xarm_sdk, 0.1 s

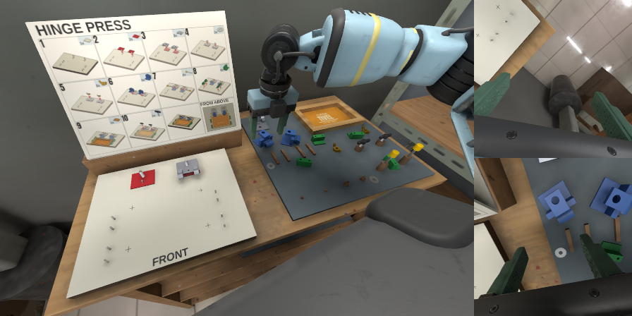R 516 -273 97, 1 1 -100, -17 -98 -1, 71. L 399 307 242, -1 0 -100, -42 91 0, 110. Base. Head -25 48. Camera 199 -34 418, 61 -28 -74, -42 -91 0
right.set_servo_cartesian([516.1, -273.2, 96.6, -179.6, -0.2, -10.0])
right.set_gripper_position(547)
left.set_servo_cartesian([398.7, 307.3, 242.1, 179.9, -0.3, -155.4])
left.set_gripper_position(850)
base.move(0.0, 0.0, 0.0)
head.move(-24.9, 48.0)

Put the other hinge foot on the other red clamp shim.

right.set_servo_cartesian([531.5, -306.7, 90.6, -179.9, -0.1, -10.3])
left.set_servo_cartesian([399.1, 307.8, 241.5, 179.8, -0.3, -155.4])
